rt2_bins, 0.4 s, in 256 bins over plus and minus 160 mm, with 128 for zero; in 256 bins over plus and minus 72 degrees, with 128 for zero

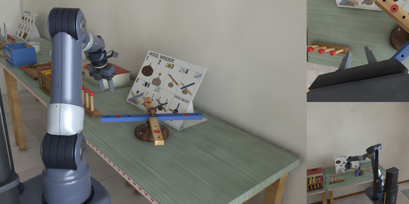R 473 287 158, 32 8 -94, 23 -97 0, 42. Base. Camera -358 -704 625, 70 60 -38, 66 -75 3

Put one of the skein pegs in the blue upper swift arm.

0 117 184 118 130 121 172 157 128 128 128
